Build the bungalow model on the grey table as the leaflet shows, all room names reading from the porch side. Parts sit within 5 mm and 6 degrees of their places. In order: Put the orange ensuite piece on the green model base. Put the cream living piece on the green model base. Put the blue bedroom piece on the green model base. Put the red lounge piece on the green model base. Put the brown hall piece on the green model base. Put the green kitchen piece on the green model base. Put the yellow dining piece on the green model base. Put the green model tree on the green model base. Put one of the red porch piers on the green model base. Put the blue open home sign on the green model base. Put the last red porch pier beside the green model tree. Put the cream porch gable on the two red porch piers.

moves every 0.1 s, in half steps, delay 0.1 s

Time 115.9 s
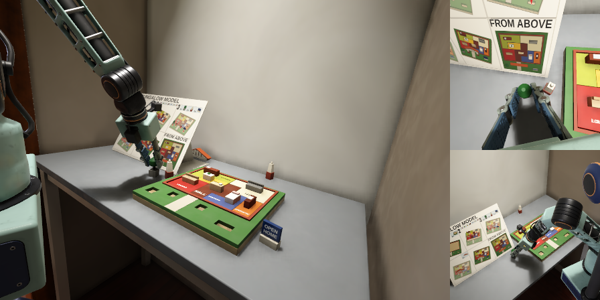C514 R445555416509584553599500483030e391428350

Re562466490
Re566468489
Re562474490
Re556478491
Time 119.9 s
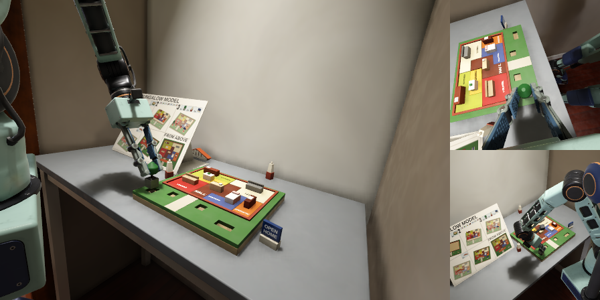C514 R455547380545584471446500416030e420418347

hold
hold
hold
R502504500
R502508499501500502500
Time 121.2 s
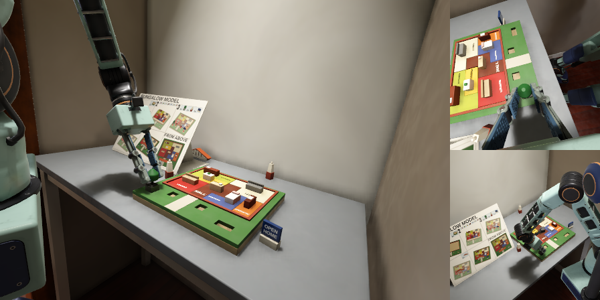C514 R455552379544585471446500416031e420420350

hold
hold
hold
R495480503
R490460506500498500500
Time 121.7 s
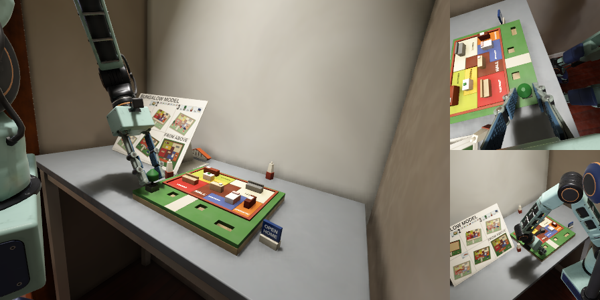C514 R455552379544585471446500416040e420420351

R487450513500492500500
R487450521500484500497
R488466526500474500500
R492482527498466500500
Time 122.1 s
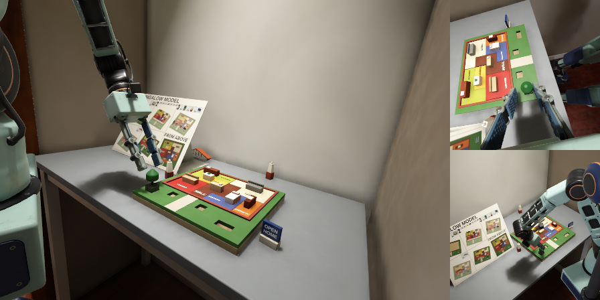C514 R453542382546585475451500413040e420416343

R493492527499464498500
R494496525500464498500
R494498525500462500500
R496498526500464500500
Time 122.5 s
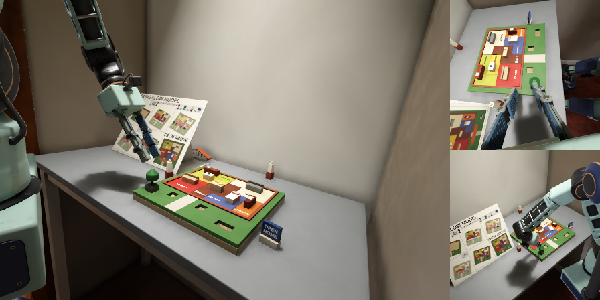C514 R451540388552585487476500403037e419414339

R496500526500464500500
R493500527500464500500
R494500525500464500500
R496502526500464500500
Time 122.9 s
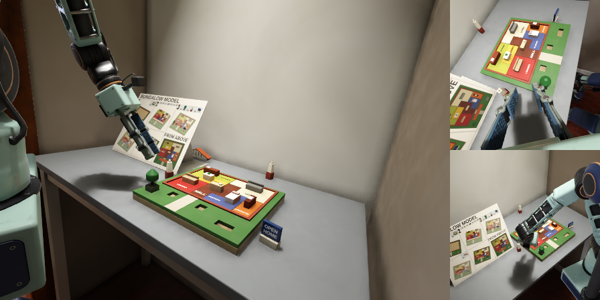C514 R450539394553585502503500400037e420413337

R498504526500464500500
R497504528500464500500
R499508531500464500500
R501512529500464500500
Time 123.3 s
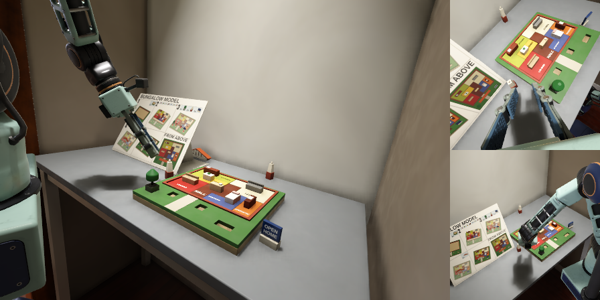C514 R449540400551585516531500405037e420412334

R505520530502466500500
R508524529502470500500
R511528523500480500500
R512526517500490500500e490512524
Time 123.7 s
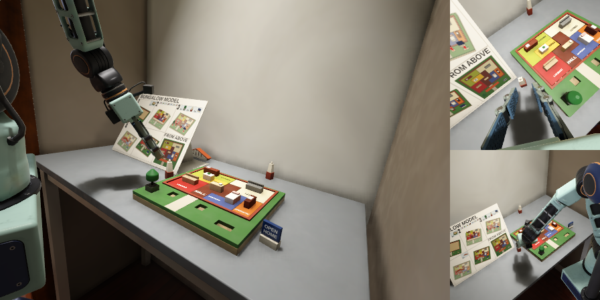C514 R450544406545584529554500416037e421413337

R508516508e490508514
R501504502
hold
R500500500500498500500
